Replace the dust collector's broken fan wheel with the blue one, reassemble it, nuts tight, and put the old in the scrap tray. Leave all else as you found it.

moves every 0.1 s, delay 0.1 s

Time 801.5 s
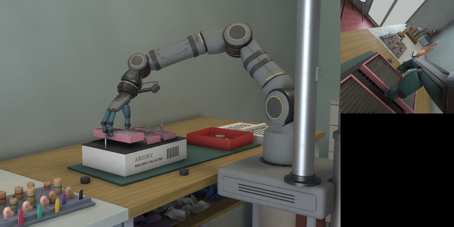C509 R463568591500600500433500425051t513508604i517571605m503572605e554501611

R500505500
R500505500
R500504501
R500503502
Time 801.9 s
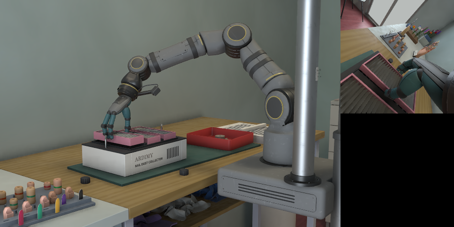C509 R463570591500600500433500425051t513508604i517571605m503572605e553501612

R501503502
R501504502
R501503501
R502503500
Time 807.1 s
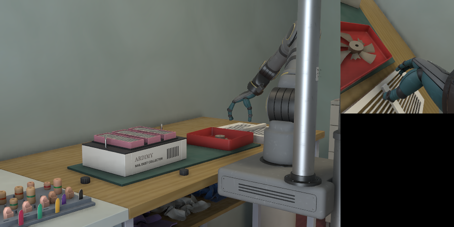C509 R572577699500600499413500550062t512502605i518577605m503577605e605499616

R537509537501514500500
R528506528500511500500
R517504517
hold
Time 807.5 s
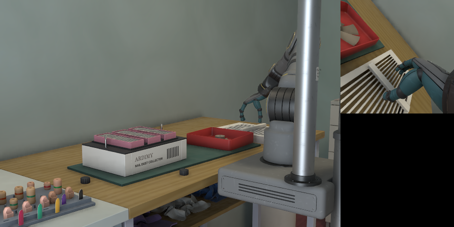C509 R584579710500600499422500562062t512502605i518577605m503577605e607506622

hold
hold
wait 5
R499500500
R498500500
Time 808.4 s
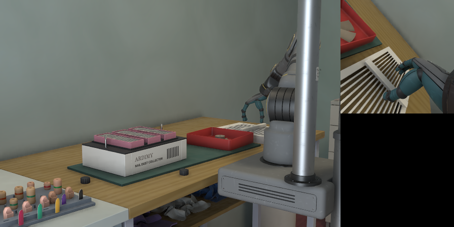C509 R585580711500600499423500564062t512502605i518577605m503577605e608507623

hold
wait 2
R500505499500503500500t500502500i500497500m500497500
R501510499500505500500t500508500i500492500m500492500
R502515499500507500500t500512500i500488500m500488500
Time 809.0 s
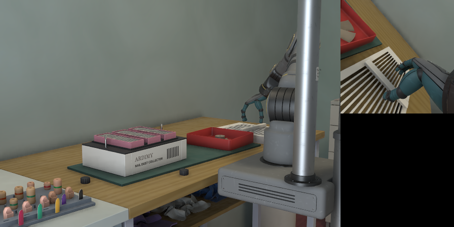C509 R585580711500600499424500565060t512503605i518575605m503575605e607507623

R501517499501507500500t500511500i500488500m500488500
R501516499t500510500i500490500m500489500
R500513499t500504500i500495500m500495500
R500508500t500503500i500497500m500496500
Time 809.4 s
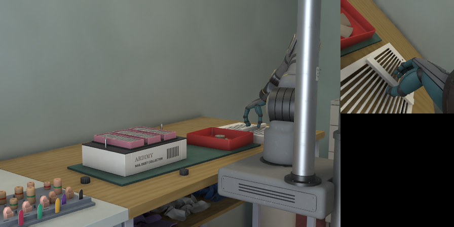C509 R585585711500600500428500569033t512515605i518561605m503561605e608507623

Rt500503500
Rt501511498i500492498m500496499
Rt500502500i500499500m501500500
Rm500501500
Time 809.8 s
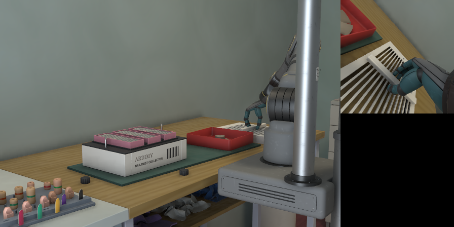C509 R585587711500600500428500570023t513522604i518556605m503558605e608508623

hold
Rt500502500i500498500m500498500
Rt500505500i500495500m500495500
R499500500500501500500i500495500
Rt500505500i500495500m500495500
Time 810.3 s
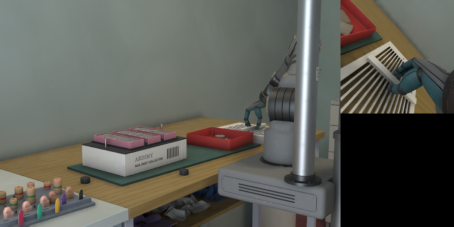C509 R585587711500600500428500570022t513522605i518556605m503557605e608508623

R499500500500500499500t500504500i500495500m500495500
Rt500504500i500495500m500495500
Rt500499500i500499500m500495500
R500500500t500505498i500497498m500499499
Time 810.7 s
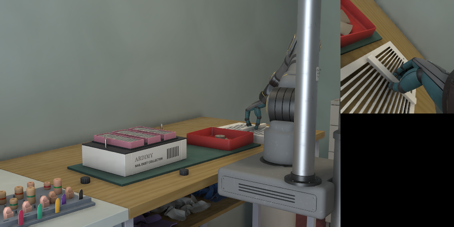C509 R585587711500600500429500570014t513525605i518551606m503552605e608507623

Rt501513496i499493497m500498498
Rt502520493i499489496m500496498
Rt502520493i499489496m500495498
Ri500488496
Rt502518494
R499499500
R499493500m501494497
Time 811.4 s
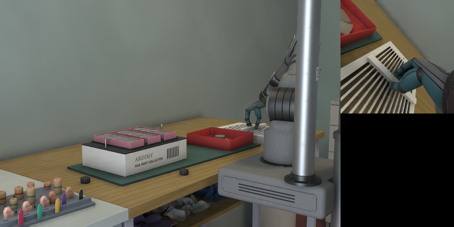C509 R585587711500600500429500570011t513527604i518551605m503551605e608507623

R499485500
R498471498500499500500
R495458496500498500500
R486446489500495500500
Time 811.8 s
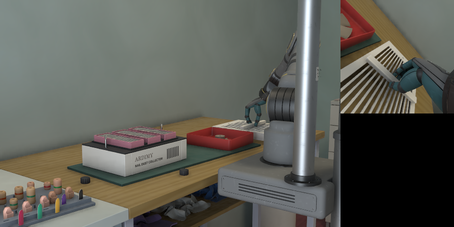C509 R585582710500600500428500570011t513527604i518550605m504551605e607506622

R476441481500491500500
R464444471499486500500
R455452462499482500500
R448463456499480500500
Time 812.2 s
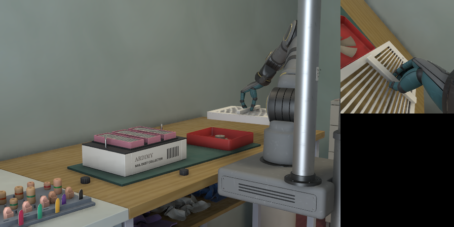C509 R578566705500600500422500563011t513527604i518550605m504551605e604499616

R444473452500478500500
R442481450500477500500
R441486449500476500500
R441490448499476501500
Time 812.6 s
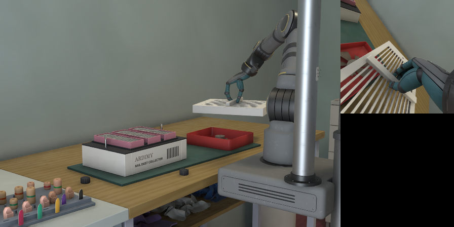C509 R561557691500600501410500544011t513527604i518550605m504551605e599492608

R441492447499476501500
R441493447499476500500e487491484
R441493446499476500500
R442493446500476500500
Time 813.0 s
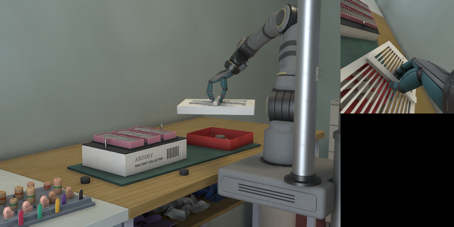C509 R543555675500600500402500520011t513527604i518550605m504551605e593488602

R443493446500476500500
R443493445500476500500
R444494445499476500500
R444493444499476501500
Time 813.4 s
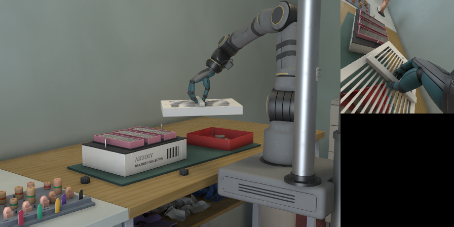C509 R526553659501600500400501495011t513527604i518550605m504551605e589486598

R445493443499476501500
R445493443500476501500
R446493443500476500500
R446493443500476500500
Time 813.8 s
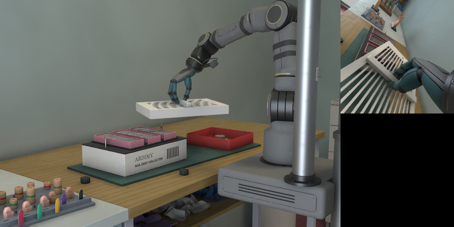C509 R509551642500600500405500470011t513527604i518550605m504551605e585485598

R447493442500476500500
R447493441500476500500
R448493441499477501500
R448495442499477501500t503518493
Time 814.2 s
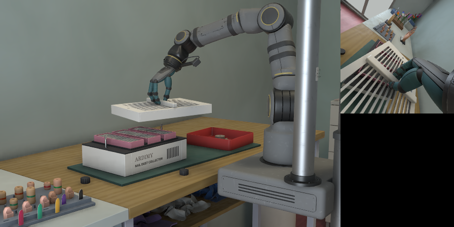C509 R492549625501600500415501447011t513527604i518550605m504551605e580487602

R451499445499478501500
R459509453500481500500
R468519464500486500500
R481525478500491500500
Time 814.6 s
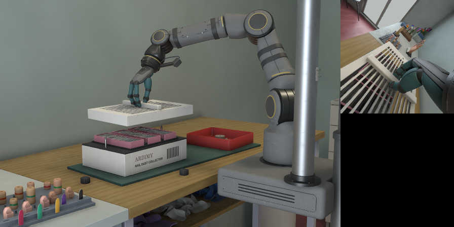C509 R478550609500600500429500430011t513527604i518550605m504551605e570492609

R490525488
R497518496
R499510499
R500504500
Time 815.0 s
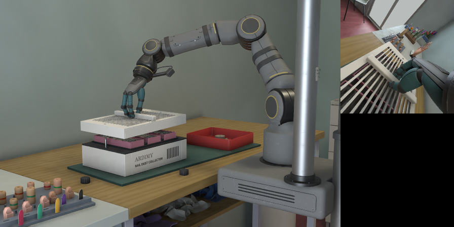C509 R474557605501600500433500426011t513527604i518550605m504551605e565496612

hold
hold
hold
hold
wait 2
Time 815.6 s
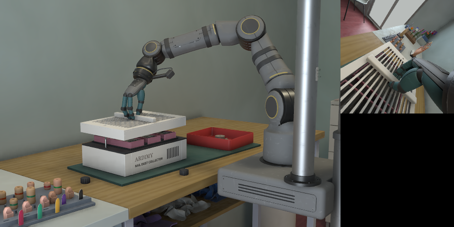C509 R474558605500600500433500426011t513527604i518550605m504551605e564496612

R501498501
hold
hold
R501499500
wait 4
R501501501
R501504501
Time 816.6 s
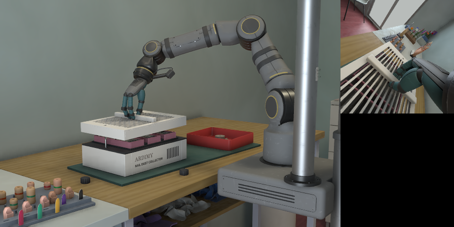C509 R474558605500600500433500426011t513527604i518550605m504551605e565496612

R501506501499500501500
R501507500
R501507500499501501500
R501507500
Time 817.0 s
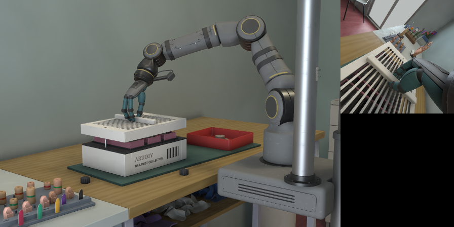C509 R474560605500600499433499426011t513527604i518550605m504551605e565496612

R501507501499501500500
R501507501
R501507501499500500500
R501506501
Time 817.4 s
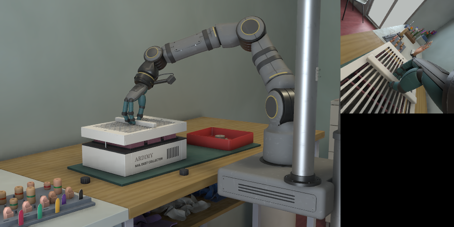C509 R474562605499600498432498426011t513527604i518550605m504551605e565497613

R501505500
R501505500
R501504500
hold
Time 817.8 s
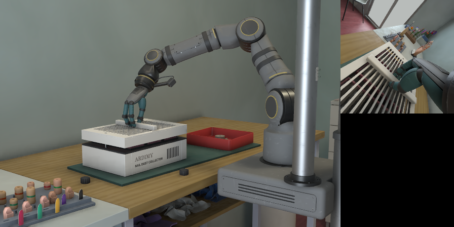C509 R475564605499600498433498426011t513527604i518550605m504551605e565497614

R500501502
R499500502
R499500501
R499500500
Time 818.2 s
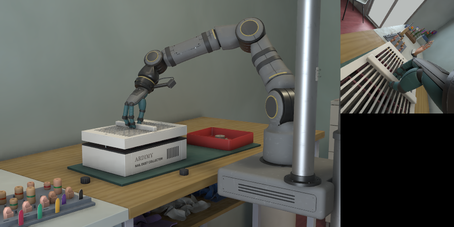C509 R475565605499600498433498426011t513527604i518551605m504551605e565497614

R500500499
R501502499
R501504500
R501505501
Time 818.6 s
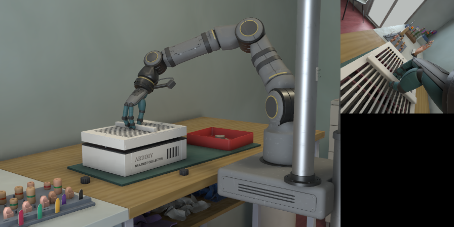C509 R474565605499600498432498426011t513527604i518550605m504551605e564498614

R501506501
hold
hold
hold
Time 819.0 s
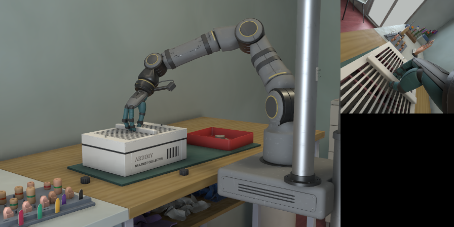C509 R475567605499600498432498426011t513527604i518551605m504551605e564498615

hold
Rt502515495i499489496m500495498
R500500501500501500500t501506498i499495498m500498499
Rt500499500i500501500m500501500
R500500501500500500500t500499500
Rt500499500i500502500m500502500
R500499500t500498500i500502500m500502500
R500494500t500496500i500505500m500505500
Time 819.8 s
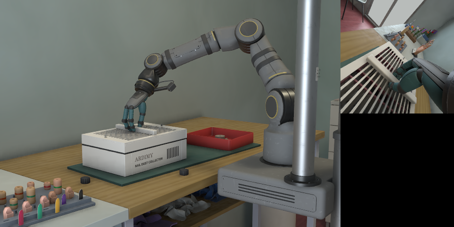C509 R475567605499600498432498427015t513525604i518552605m504553605e564498615

R500488500501500500500t500494500i500506500
R500485500t500496500m500504500
R501485500502500499500
R501489500
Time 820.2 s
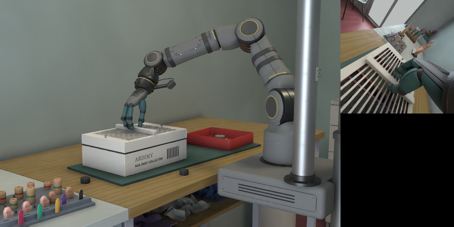C509 R474565605499600499432499426025t513520604i518558605m504558605e564497614

hold
hold
hold
hold
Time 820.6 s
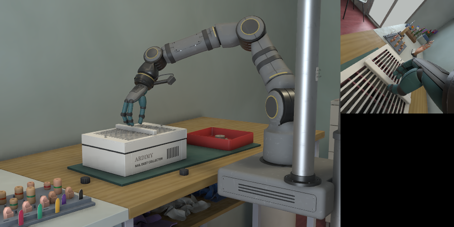C509 R475562605500600500432500426026t513520604i518559605m504559605e565496613

hold
Rt499497501i499504501m500497498
Rt500488502i498514502m500486489
Rt500477501i496524500m501478473
Rt500474498i495524497m501483468
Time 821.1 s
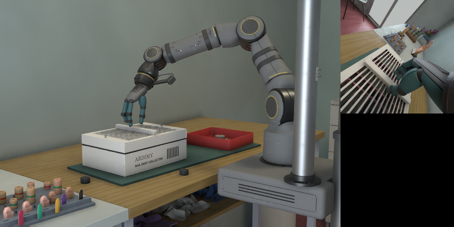C509 R475562605500600500432500426033t513513606i517568607m504549598e565496613

Rt500481497i496516497m501493474
Rm501499483
hold
Rm500499495
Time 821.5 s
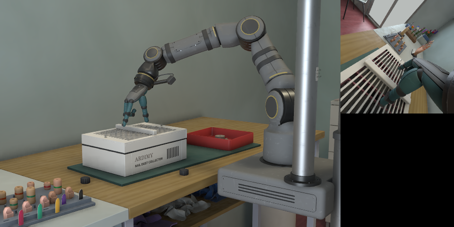C509 R475562605500600500432500426059t513491604i513587604m505537565e565496613

R500498501t500502501i500497501
R499491500t500508501i500492501m500500499
R498482498t500512501i500488501
R492473488500498500500t500511501i500489500
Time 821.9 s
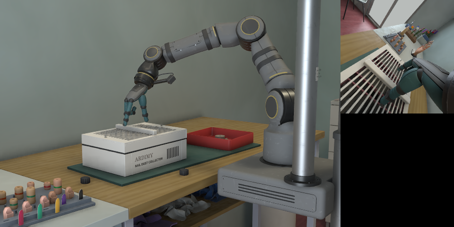C509 R475561605500600500432500426052t513494604i513581606m505536562e565496613

R484468477500496500500t500509500i500491499
R474471461500494500500t500505499i500498500
R465478449500493500500t500503498i500496500
R460487441500492500500t500500499i500499500
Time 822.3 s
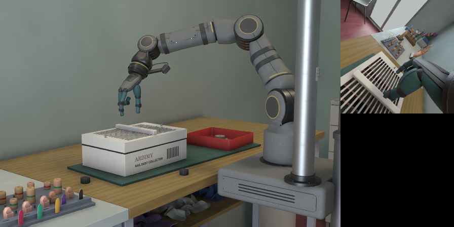C509 R469553598500600500435500424036t513505605i513572606m505537562e562496610

R457494437500491501500t500510500i501484498m500500499
R457504436500491501500t500501500i500499500m499500500
R458514437500491501500t500509500i500493500m499500500
R461529441500491500500t500499500i500506501m500500501
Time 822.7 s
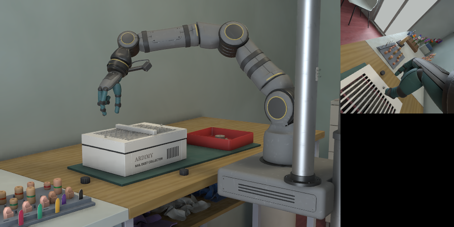C509 R456551579500600500443500418028t513510605i513564605m505537562e549501606

R466542448500492500500i500504500
R473555458500494501500t500498500
R479564468500496501500
R487567480500497501500
